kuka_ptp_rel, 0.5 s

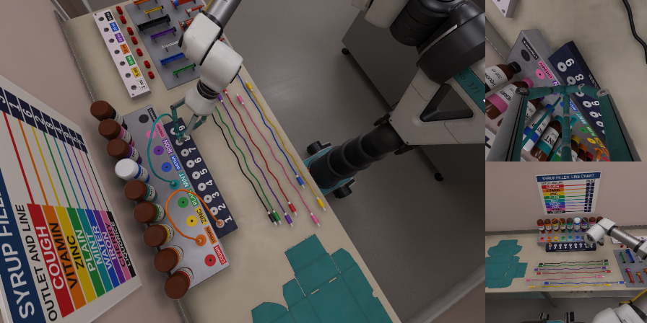R joints 82 69 -86 103 -115 60 104, 628 -332 94, 54 0 -84, -37 90 -24, 8, tips 0 -12 198, 6 2 198, -12 7 199. Torso joints 387. Base. Camera 624 -16 784, -18 -20 -96, -88 48 7

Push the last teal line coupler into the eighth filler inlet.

PTP_REL {A1 -0.05, A2 -0.15, A3 0.09, A4 -0.22, A5 0.04, A6 0.01, A7 -0.11}
GRIP(0.0)
SET_thumb({thumb_x 0.0, thumb_y 1.8, thumb_z -1.0})
